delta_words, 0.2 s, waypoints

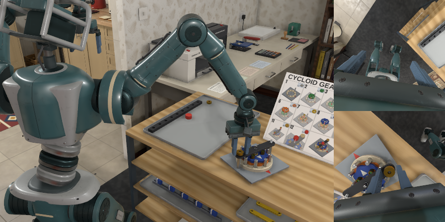R 258 691 975, 0 100 0, -99 0 -16, 35. L -343 408 1309, 0 100 0, 98 0 -19, 110. Base. Camera 780, -1 47 88, 100 1 0

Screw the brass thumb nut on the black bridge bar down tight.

R right 1 away 1 ccw 53 L right 0 B500500500
